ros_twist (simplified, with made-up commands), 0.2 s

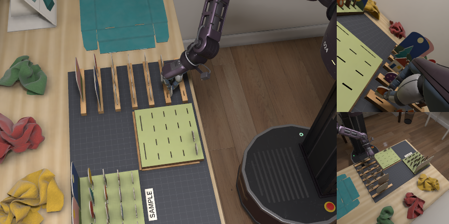R 584 -95 86, 8 0 -100, 100 -4 8, 0, tips 13 32 105, 14 43 105, 5 37 58, -8 33 53, -18 33 47. Base. Camera 727 744 1206, -9 -55 -83, -99 16 0

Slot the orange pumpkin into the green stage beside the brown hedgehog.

twist: {linear: {x: -0.069, y: 0.175, z: 0.019}, angular: {x: -0.03, y: 0.01, z: -0.13}}
gripper: {position: 0.000}
thumb: {thumb_x: 0.000, thumb_y: 0.000, thumb_z: 0.000}
index: {index_x: 0.000, index_y: 0.000, index_z: 0.000}
middle: {middle_x: 0.000, middle_y: 0.000, middle_z: 0.000}
ring: {ring_x: 0.000, ring_y: 0.000, ring_z: 0.000}
little: {little_x: 0.000, little_y: 0.000, little_z: 0.000}
cmd_vel: {linear: {x: 0.000, y: 0.000}, angular: {z: 0.00}}
